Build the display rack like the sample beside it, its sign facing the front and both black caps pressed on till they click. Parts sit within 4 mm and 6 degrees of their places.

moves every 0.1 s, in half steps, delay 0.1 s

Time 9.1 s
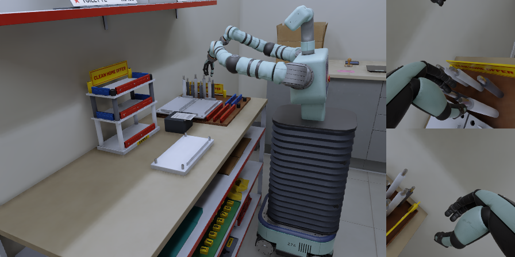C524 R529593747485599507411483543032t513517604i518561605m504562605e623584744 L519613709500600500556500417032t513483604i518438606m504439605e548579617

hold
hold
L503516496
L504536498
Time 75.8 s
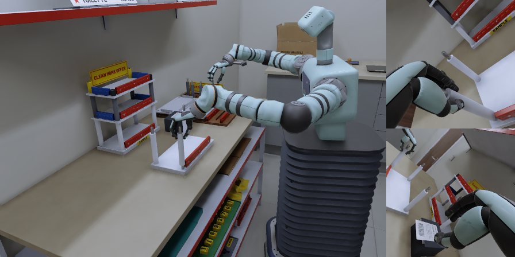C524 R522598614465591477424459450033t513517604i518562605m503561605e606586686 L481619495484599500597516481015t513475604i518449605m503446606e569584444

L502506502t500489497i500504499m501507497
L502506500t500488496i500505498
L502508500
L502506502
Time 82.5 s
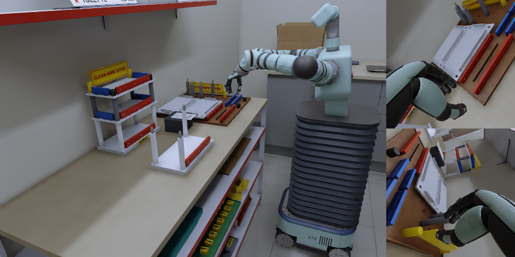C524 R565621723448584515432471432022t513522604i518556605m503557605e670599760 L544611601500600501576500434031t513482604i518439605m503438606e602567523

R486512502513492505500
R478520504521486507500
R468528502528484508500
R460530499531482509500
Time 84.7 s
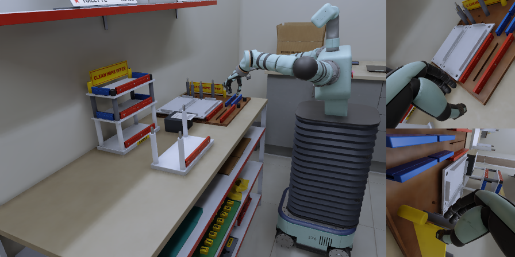C524 R545636725431564533457500410022t513522604i518556605m503557605e655607751 L544611601500600501576500434031t513482604i518439605m503438606e602567523

R475526517
R477522513
R483516510
R486512509500502500500
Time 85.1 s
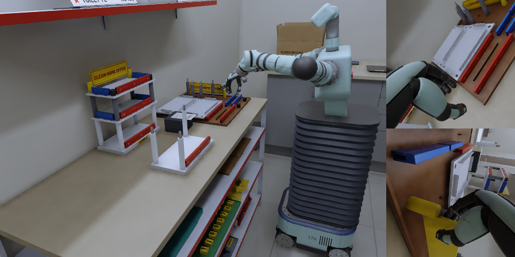C524 R539642728431564533457500410022t513522604i518556605m503557605e651609747 L544611601500600501576500434031t513482604i518439605m503438606e602567523

R489510505
R495506503
R501500502
hold
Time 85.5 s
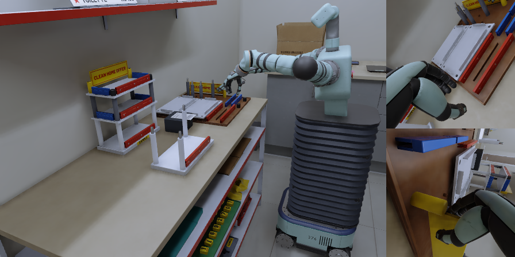C524 R537645729431564533457500410022t513522604i518556605m503557605e648611744 L544611601500600501576500434031t513482604i518439605m503438606e602567523

hold
Rt500504500i500498500m500498500
Rt500506500i500496500m500495500
Ri500496500
Rt500505500i500495500m500495500
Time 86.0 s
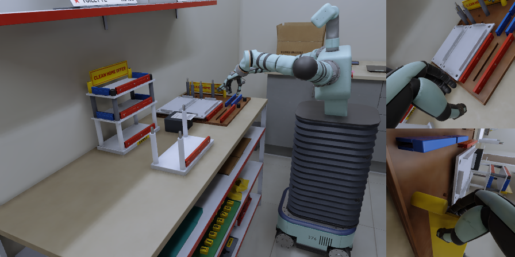C524 R537645729431564533457500410016t513525605i518554605m503554605e648611744 L544611601500600501576500434031t513482604i518439605m503438606e602567523

Rt500504500i500495500m500495500
Rt500504500i500495500m500495500
Rt500504500i500495500m500495500
Rt500505500i500495500m500495500
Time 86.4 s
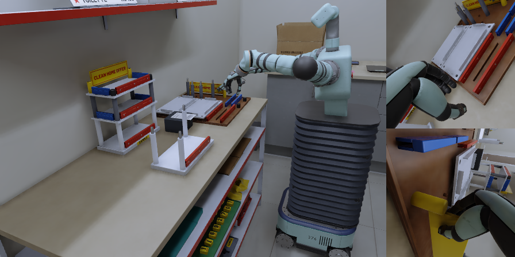C524 R537645729431564533457500410006t513530605i518549605m503548605e648611744 L544611601500600501576500434031t513482604i518439605m503438606e602567523

Rt500505500i500495500m500495500
Rt500501500i500495500m500499500
Rt502520491i499488494m501494496
Rt506538476i498476485m501487492
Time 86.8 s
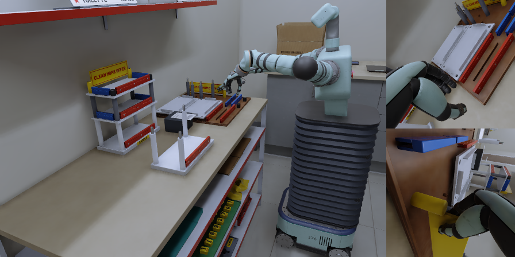C524 R537644729431564533457500410003t513531605i518545606m503546606e648611744 L544611601500600501576500434031t513482604i518439605m503438606e602567523

R502496499t509547461i497469476m501483488
R502484499t509544463i498470477
R503472501t509544464i497469478m500482489
R504466500
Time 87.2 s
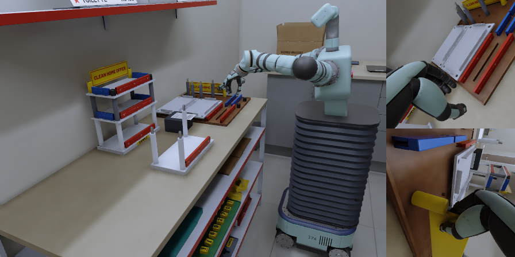C524 R537643729431565533457500410000t513535604i518545605m504545605e648610744 L544611601500600501576500434031t513482604i518439605m503438606e602567523

R504464500
R506464499
R508466498
R509476496
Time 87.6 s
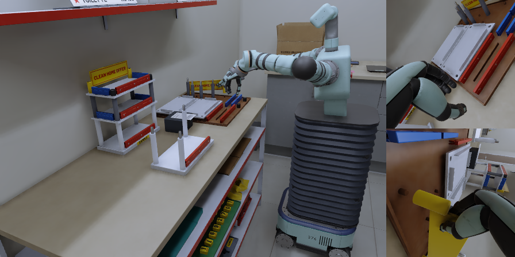C524 R536637730431565533457500410000t513534604i518545605m504546605e648607745 L544611602500600501576500434031t513482604i518439605m503438606e602567523

hold
R504494500
hold
hold
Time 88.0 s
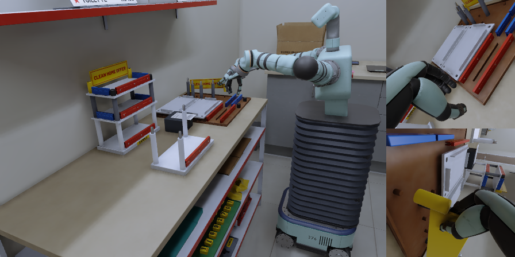C524 R537635729431565533457500410000t513534604i518545605m504545605e648606746 L545611601500600501575500434031t513482604i518439605m503438606e602567523

hold
R504484500
R504472500
R504466500
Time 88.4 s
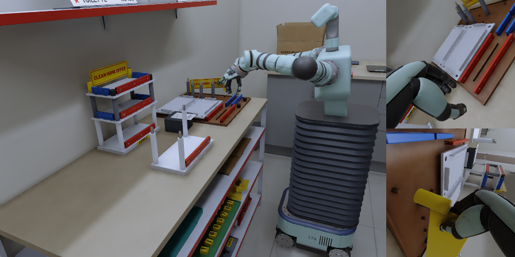C524 R537633729431565533457500410000t513534604i518545605m504546605e648605746 L544611601500600501576500434031t513482604i518439605m503438606e602567523

R504466500m500481487
R506466504
R511466508
R517468512
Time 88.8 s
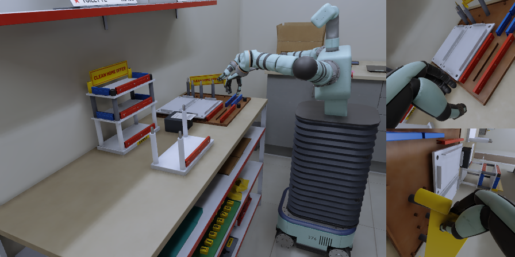C524 R537626730431565533457500410000t513534604i518545605m504545605e648602747 L544611601500600501576500434031t513482604i518439605m503438606e602567523

R519470517
R519472517
R517476516
R511486508
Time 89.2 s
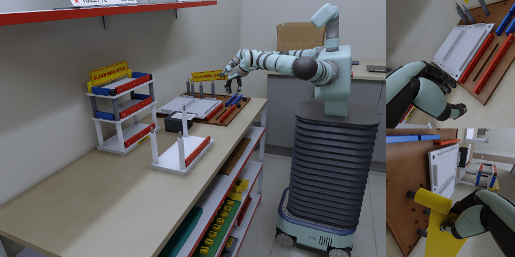C524 R541621733431565533457500410000t513534604i518545605m504545605e651599750 L544611601500600501576500434031t513482604i518439605m503438606e602567523

hold
hold
R518496514496504500500 L503494501
R537496531490508498500 L504490503
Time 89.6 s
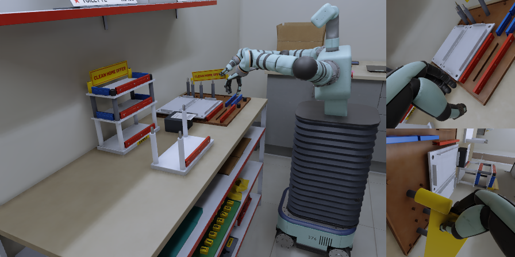C524 R542620734432565533456500410000t513534604i518545605m504545605e652599750 L544611601500600501576500434031t513482604i518439605m503438606e602567523

R554498547485514496500e548494530 L504488503
R564496556480518496500 L504490503
R569498560480518494500 L504488503
R569500560480518494500 L504486503
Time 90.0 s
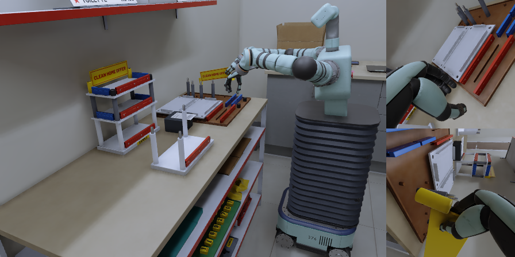C524 R554620745438571532446490416000t514535604i518545605m504545605e662597757 L544609602500600501575500434031t513482604i518439605m503438606e602567523

R564504556478518495500 L502486504
R561508548477518493500 L502484504
R555514540477520493500 L502482504
R551516531477520493500 L502480504
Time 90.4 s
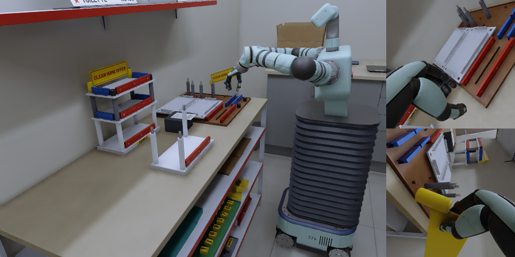C524 R568623757446579527434480427000t514535604i518545605m504545605e677597762 L544607603500600501576500434031t513482604i518439605m503438606e601567524

R547522524479520493500 L502478504
R544526519479520493500 L503476505
R539528512477520493500 L501476506
R537532509477520493500 L501476506
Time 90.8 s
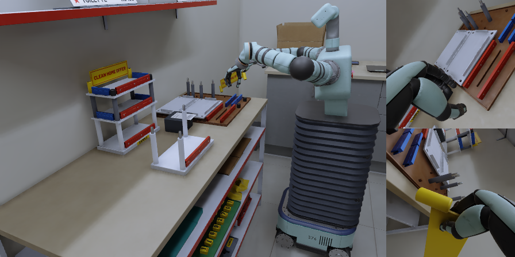C524 R578629762454586520423472443000t514535604i518545605m504545605e687596764 L544602604500600501576500434031t513482604i518439605m503438606e600567525

R536534505477520493500 L503476505
R534536501477522493500e523494502 L503476505
R530538499477522493500t507543465i497468477e521492501 L501476506
R530540497477520493500 L500476504
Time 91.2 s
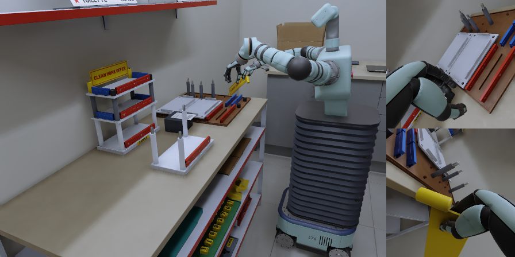C524 R585638762461592511413468463000t514535604i518545605m504545605e694595765 L544597606500600501576500434031t513482604i518439605m503438606e598568526

R529540495477520493500 L502476504
R529540495476520492500 L503474505
R529540495476520492500 L503474505
R530542494477520493500 L501476506
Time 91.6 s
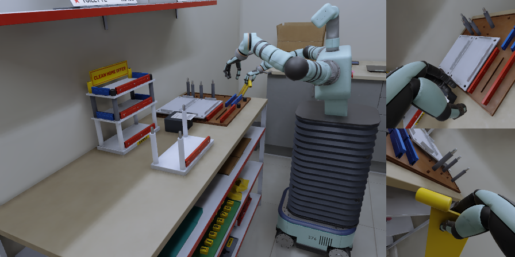C524 R592647761468595499407468483000t514535604i518545605m504545605e698595765 L544592607500600501575500434031t513482604i518439605m503438606e595568528

R530544494477520493500 L501476506
R530548494479520493500 L503476505
R530550492479520493500 L502476504
R533556491477522493500 L500476504
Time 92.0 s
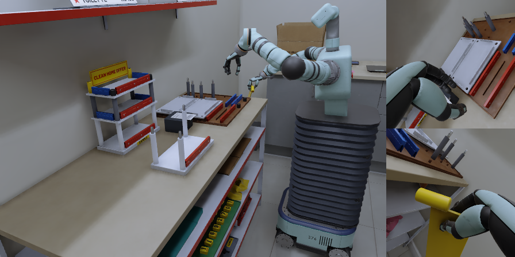C524 R598659760472595486404472504000t514535604i518545605m504545605e701597764 L544588609500600501575500434031t513482604i518439605m503438606e593568530

R535564490477522493500 L501476506
R537570489477520493500 L503476505
R537576489479518493500 L503476505
R536582487481516493500 L503476505
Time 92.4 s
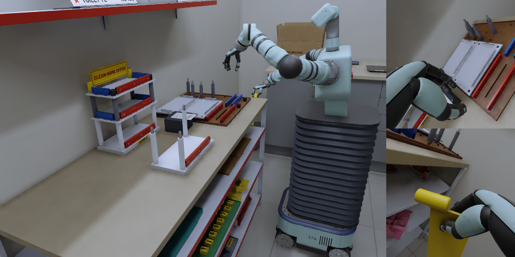C524 R606674757474593473405480523000t514535604i518545605m504545605e703602763 L544583610500600501576500434031t513482604i518439605m503438606e591567532

R533584486487512495500 L502476504
R533584486490510498500 L502478504
R531584485492510497500e478524495 L500480504
R531586485492508497500e459516498 L500482504
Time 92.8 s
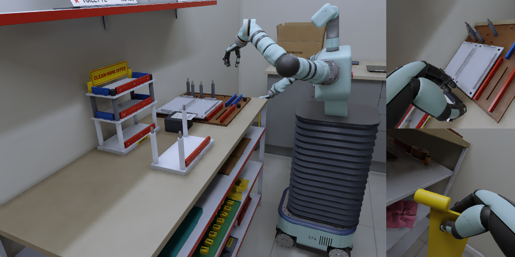C524 R613694754474590465407486534000t514535604i518545605m504545605e705612761 L544578612500600501576500434031t513482604i518439605m503438606e589566535

R531584490494508496500t507542466m501481487 L501484502
R529584486492506497500 L503486501
R531584485492506497500 L503486501
R531584485494508496500 L503488501
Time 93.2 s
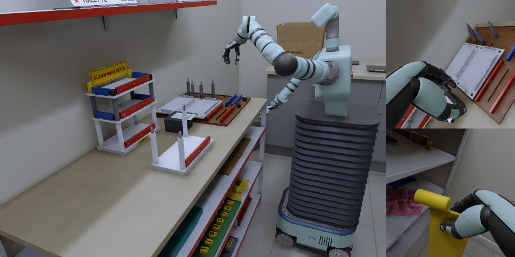C524 R619714751473588461409490540000t514535604i518545605m503545605e697619759 L543575613500600501575500434031t513482604i518439605m503438606e588566537

R529584486494508496500 L503492501
R530580488494506496500 L503492501
R522562490495506498500 L502492499
R516540492497504499500 L502492499
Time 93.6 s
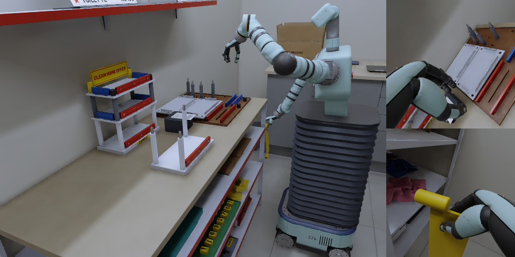C524 R626732748473586457411495545000t514535604i518545605m503545605e692631752 L543574613500600501576500434031t513482604i518439605m503438606e587565538

R509518496 L502494499
hold
hold
R500496500500502500500
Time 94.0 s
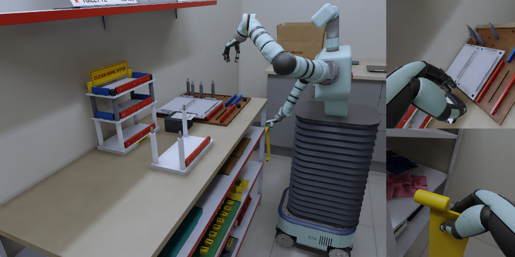C524 R627737747473586457411495546000t514535604i518545605m503545605e690635749 L543573613500600501576500434031t513482604i518439605m503438606e587565538

hold
hold
Ri497467476m502482488
hold
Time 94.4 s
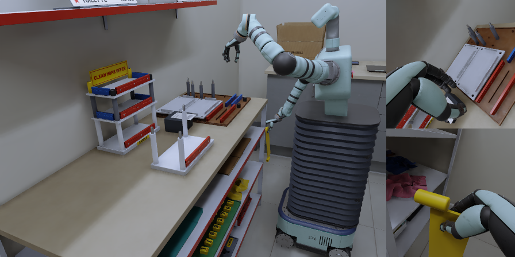C524 R627737747473586457412495547000t514535604i518545605m503545605e690636749 L543573613500600501576500434031t513482604i518439605m503438606e587565538

hold
R502498499
hold
hold
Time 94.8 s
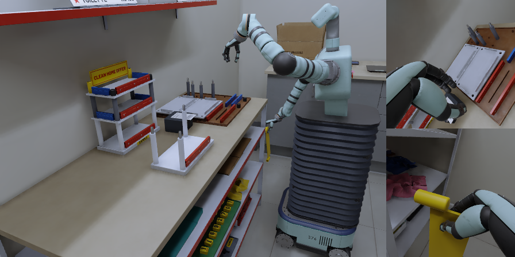C524 R627737747473586457412495547000t514535604i518545605m503545605e690636749 L543573613500600501576500434031t513482604i518439605m503438606e587565538

hold
E492502
E468509
E436518
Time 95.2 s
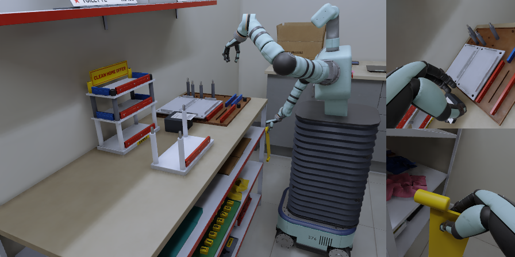C524 R627737747473586457412495547000t514535604i518545605m503545605e690636749 L543573613500600501576500434031t513482604i518439605m503438606e587565538

Rt506542467m502481488 E405527
E386533
E383533
E399529
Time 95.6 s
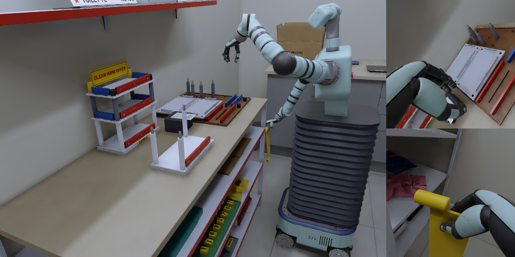C524 R627737747473586457412495547000t513535604i518545605m503545605e690636749 L543573613500600501576500434031t513482604i518439605m503438606e587565538

E430520
hold
hold
hold
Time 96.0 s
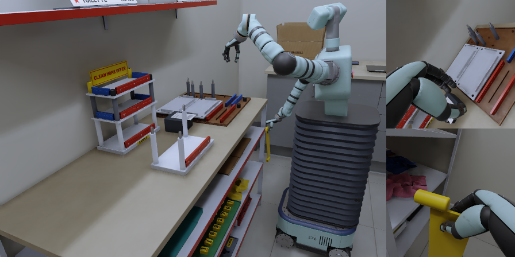C524 R627737747473586457412495547000t513535604i518545605m503545605e690636749 L543573613500600501576500434031t513482604i518439605m503438606e587565538

hold
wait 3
E510500
E535500
E568500
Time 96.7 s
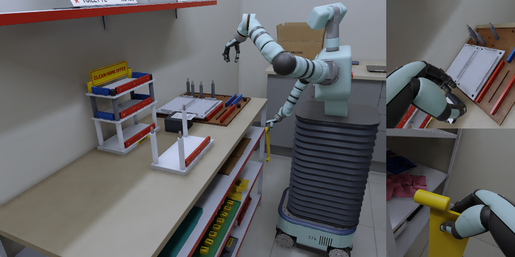C524 R627737747473586457412495547000t513535604i518545605m503545605e690636749 L543573613500600501576500434031t513482604i518439605m503438606e587565538

E594500
E605500
E596500
E568500
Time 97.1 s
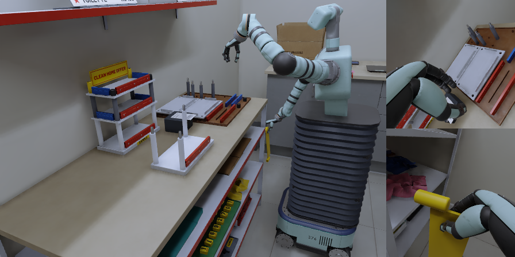C524 R627737747473586457412495547000t513535604i518545605m503545605e690636749 L543573613500600501576500434031t513482604i518439605m503438606e587565538

hold
hold
hold
hold
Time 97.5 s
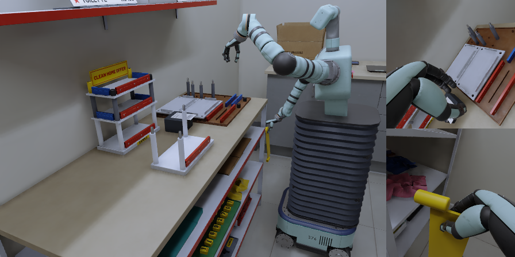C524 R627737747473586457412495547000t513535604i518545605m503545605e690636749 L543573613500600501576500434031t513482604i518439605m503438606e587565538

hold
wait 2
B500498501
B501493504
B502486508
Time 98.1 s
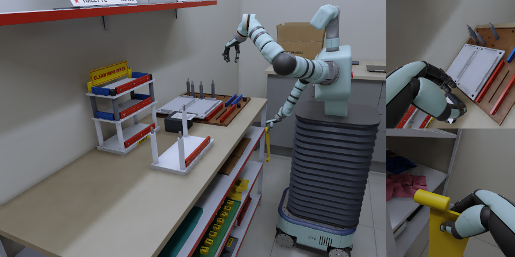C524 R627737747473586457412495547000t513535604i518545605m503545605e690636749 L543573613500600501576500435031t513482604i518439605m503438606e587565538

B503478512
B504472516
B505466519
B506459523
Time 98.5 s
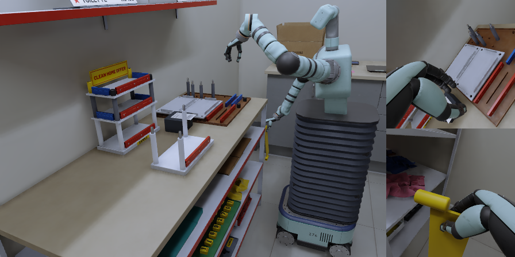C524 R625737753474586456410495544000t513535604i518545605m503545605e688636758 L547573616500600501578500437031t513482604i518439605m503438606e593565544

B507454526
B508449529
B509444532
B510440534
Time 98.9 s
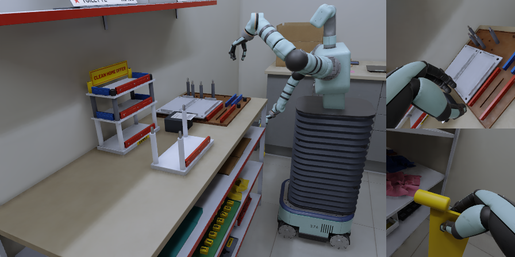C524 R621737768478586454407495536000t513535604i518545605m503545605e684636777 L554573625500600501583500444031t513482604i518439605m503438606e605565556

B510437536
B511434537
Rt506542468i497467475m502481487 B511432538
B511431539
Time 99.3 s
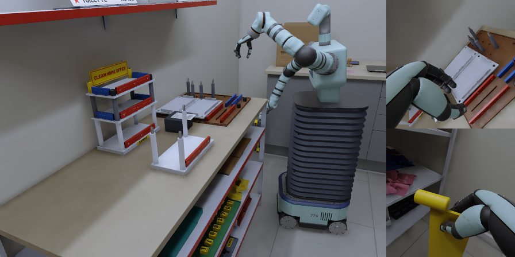C524 R614737788483586452403495526000t513535604i518545605m503545605e675636804 L562573638500600501588500453031t513482604i518439605m503438606e621565575

B511431540
B512431540
B512432539
B511433538
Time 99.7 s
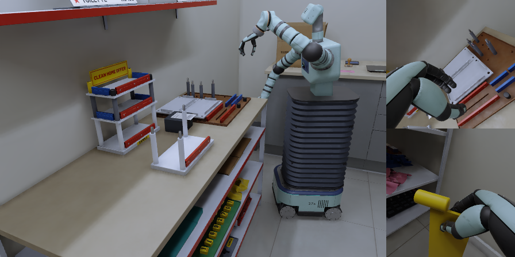C524 R603737808489586450401495514000t513535604i518545605m503545605e661636831 L571573654500600501593500464031t513482604i518439605m503438606e637565598

B510435536
B510439535
B509443533
B509446530
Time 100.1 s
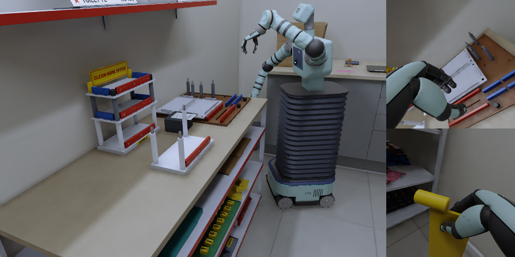C524 R590737826495586449400495502000t513535604i518545605m503545605e646636856 L576573669500600500597500475031t513482604i518439605m503438606e648565621

B508451527
B507457525
B505462522
B504468518
